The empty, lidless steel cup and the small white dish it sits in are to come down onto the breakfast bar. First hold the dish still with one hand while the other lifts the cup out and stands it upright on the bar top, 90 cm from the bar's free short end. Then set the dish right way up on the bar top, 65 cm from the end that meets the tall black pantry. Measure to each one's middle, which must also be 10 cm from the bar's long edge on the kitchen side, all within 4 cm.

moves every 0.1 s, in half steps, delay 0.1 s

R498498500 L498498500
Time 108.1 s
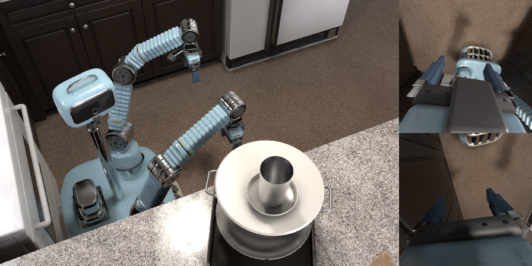C554 R519848487500600500463500593094e460829451 L481848582500600500537500407094e414830571

R498492500 L498492500
R498482500e502486502 L498482500e502486500
R498468500e500468498 L498468498e500468500
R498454498e500458500 L498454498e500458500
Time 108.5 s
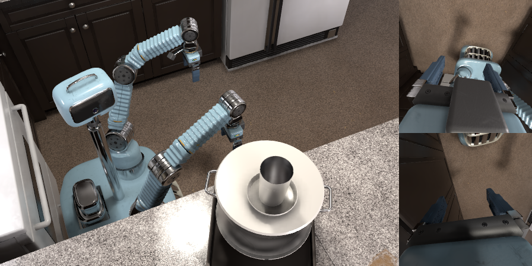C554 R519844487500600500463500593094e460826451 L481844582500600500537500407094e414827571

R498446498e503458506 L498446500e506458497
R498448500e503458508 L500448500e507458495
R500450500e504458504 L500448500e505456495
R500450500e502456502 L498450498e500454496
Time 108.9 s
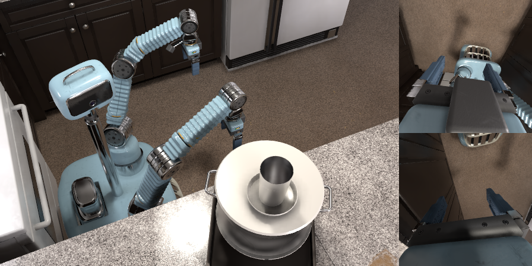C554 R519833487500600500463500593094e461817452 L481833582500600500537500407094e415817570

R498452500e502456502 L498452500e500456500
R498452500e500456500 L498454500e500456502
R498454500e500456500 L498454500e500456502
R498454500e500456500 L498454500e500456502
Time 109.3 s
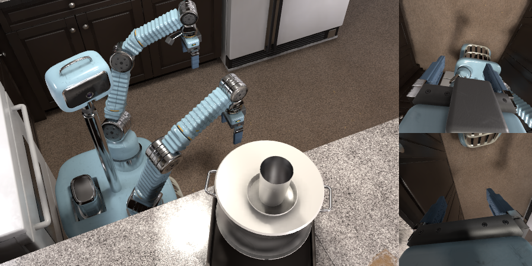C554 R519824487500600500463500593094e461807452 L481824582500600500537500407094e415808570

R498458500e498456498 L498456500e501458506
R498466498e497456492 L500466500e493458507
R498480498e497472494 L498480498e494472503
L498492498
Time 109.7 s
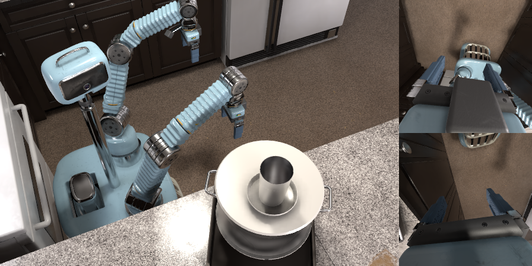C554 R519817487500600500463500593094e460798451 L481817582500600500537500407094e414799571

hold
hold
R498496500
hold
R502494504502496496500
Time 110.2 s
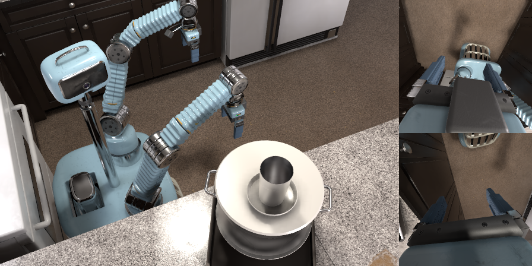C554 R519817487500600500463500593094e460799451 L482817582500600500537500407094e414800571

R507492511505488493500
R514488522512476487500
R522484535518466482500
R529480544523456476500
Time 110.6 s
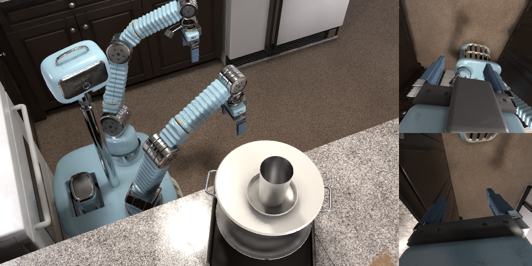C554 R522815492508599508449497586094e460799450 L481817582500600500537500407094e414800571

R530478550523452473500
R530476550526452471500
R526472549526452471500
R521466547524454469500
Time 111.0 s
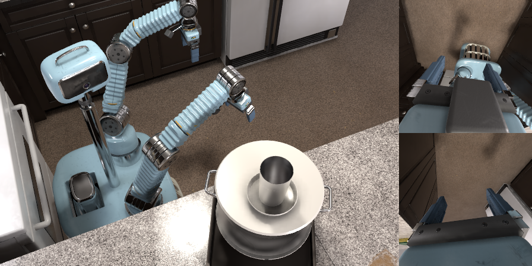C554 R529811503520593531421497562094e460799448 L482817582500600500537500407094e414800571

R517460548522454464500
R513454548522454462500
R507450545522456464500
R505446543522458462500
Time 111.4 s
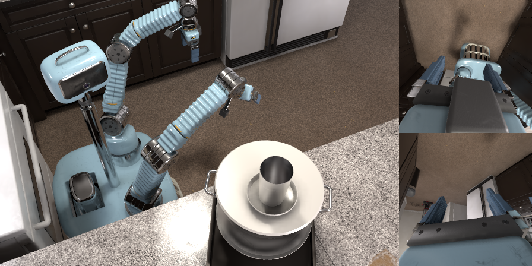C554 R532802513528580553406512533094e459799445 L481817582500600500537500407094e414800571

R503444543523460460500
R500440538523462458500
R494434532521466454500
R491430527522468452500
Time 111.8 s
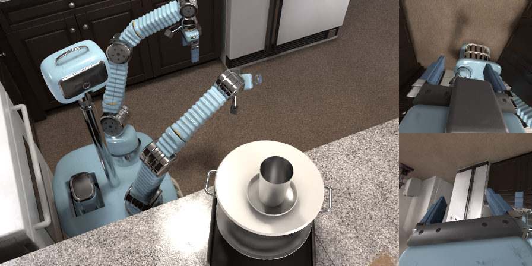C554 R532790521532560573408538510094e457799442 L482817582500600500537500407094e414800571

R491428525520468450500
R492426519520472448500
R488422513520476446500
R485420504519482444500
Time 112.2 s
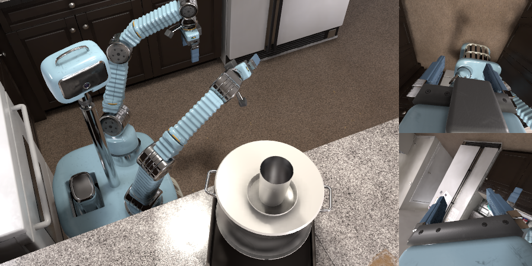C554 R531775526534536587427568500094e455799438 L482817582500600500537500407094e414800571

R486420498517484444500
R489422493515490443500
R489422487515496441500
R490424479513500439500
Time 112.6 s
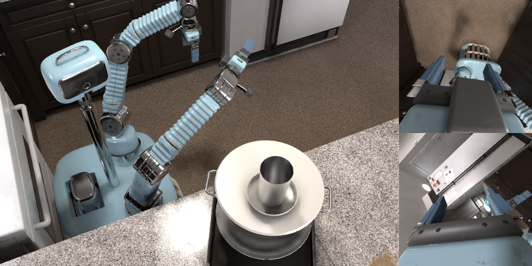C554 R529759524537511592462592504094e453799434 L482817582500600500537500407094e414800571

R493426471509506441500
R496430465507512442500
R497432459505516442500
R501440454501522444500
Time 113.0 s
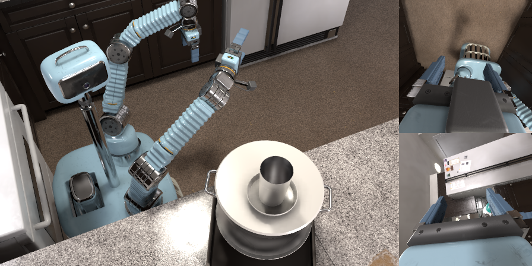C554 R528744517543489590504599510094e449799430 L481817581500600500537500407094e414800571

R504444450496528445500
R506450446492532449500
R509454441489534452500
R509460439487538456500
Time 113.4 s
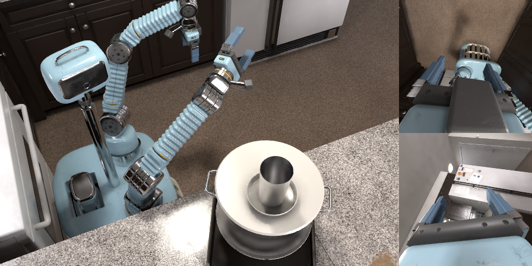C554 R530734506555475580542591499094e446800426 L481817581500600500537500407094e414800571

R512466435485540460500
R512472431480542463500
R515476427478546467500
R515480425477548473500
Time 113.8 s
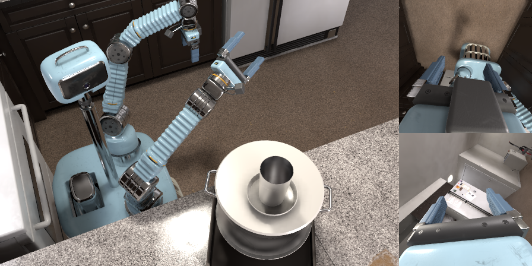C554 R533728491570468564561573470094e442801423 L482817581500600500537500407094e414800571

R513484421474548477500
R514488417472548481500
R512492413472552485500
R511496409471554491500
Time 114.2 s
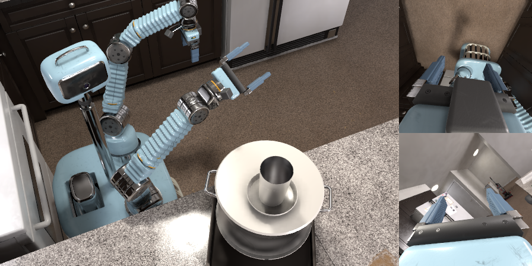C554 R537726474584467542553555436094e435800423 L482817581500600500537500407094e414800571

R507500404470554495500
R504504400470552499500
R498506395471552503500
R492510392473554507500
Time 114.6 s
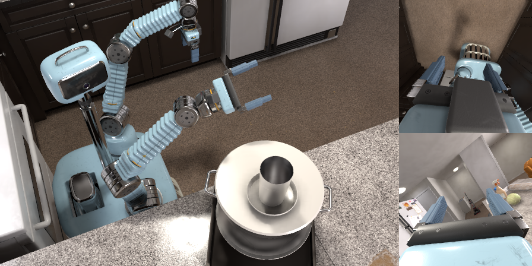C554 R538728452595472514524537410094e428799426 L482817581500600500537500407094e414800571

R486512392475554511500
R480516393476552515500
R474518392478552518500
R466520393482550520500
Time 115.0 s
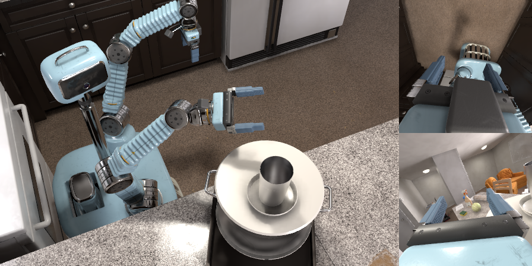C554 R534731429596481481484520403094e423799429 L482817581500600500537500407094e414800571

R458522396487548523500
R453522402489546523500
R451522404491546523500
R461520423494538517500
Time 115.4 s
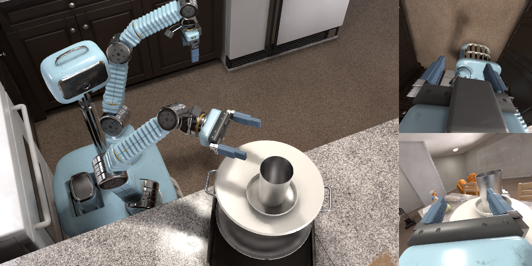C554 R525736408586493450450506413094e420798433 L481817581500600500537500407094e414800571

R472514446494526513500
R483506472497516508500
R491500489
R496498498
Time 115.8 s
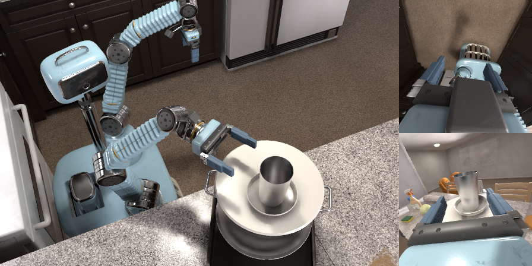C554 R521738401579497439439500421094e420798434 L482817581500600500537500407094e414800571

hold
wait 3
R496496500
hold
hold
